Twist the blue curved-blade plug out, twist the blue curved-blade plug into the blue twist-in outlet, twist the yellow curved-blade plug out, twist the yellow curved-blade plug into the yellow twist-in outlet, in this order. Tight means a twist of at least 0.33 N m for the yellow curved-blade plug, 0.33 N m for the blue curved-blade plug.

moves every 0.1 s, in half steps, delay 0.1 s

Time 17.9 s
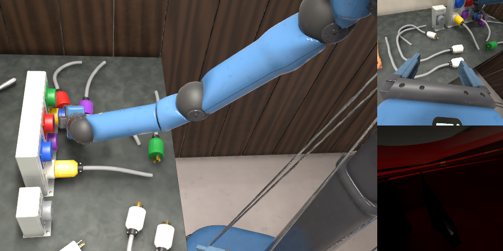C552 R446762451465565568490425566050e536685414 L540732326421550536545507589094e664695322

hold
hold
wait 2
R502496499
hold
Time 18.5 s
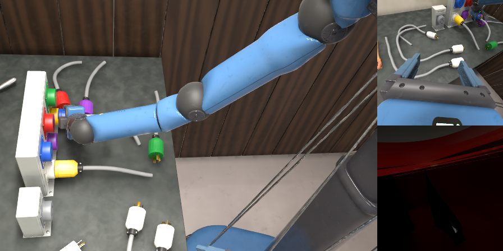C552 R446762451464564568490425566049e536685413 L540732326421550536545507589094e664695322

hold
hold
R502496499503500501510
R502496499503500501507
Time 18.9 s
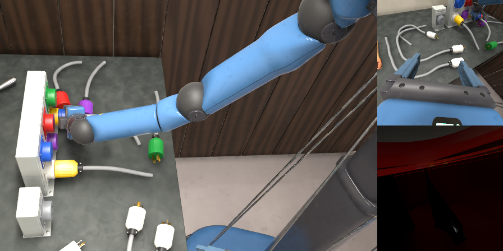C552 R446762451464564568490425566049e537685413 L540732326421550536545507589094e664695322

hold
hold
R502496499
hold
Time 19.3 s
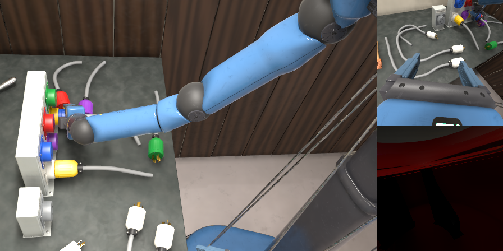C552 R446762451464563568491425565056e537685413 L540732326421550536545507589094e664695322

R500500500493500499500
R500502500480500496500
R500502500474500497500
R502500499476500496500
